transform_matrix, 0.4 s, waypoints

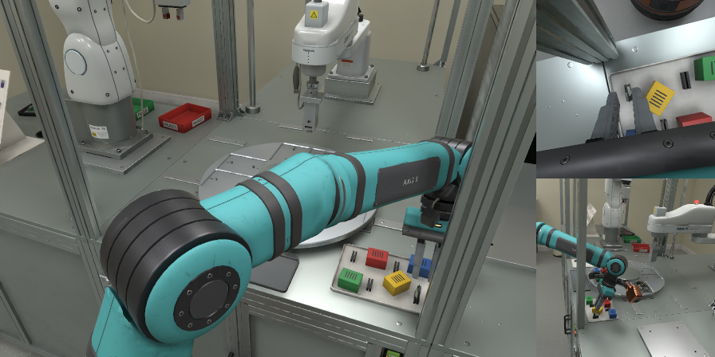R 504 -608 74, -35 13 -93, 36 93 0, 18. Base. Camera -47 -308 647, 84 0 -54, 0 -100 0
matrix: -0.867 0.359 -0.345 0.504 0.334 0.933 0.133 -0.608 0.370 0.000 -0.929 0.074; gripper: 0.018
base: 0.000 0.000 0.000

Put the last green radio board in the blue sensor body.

matrix: -0.867 0.358 -0.345 0.505 0.333 0.934 0.132 -0.608 0.370 0.000 -0.929 0.038
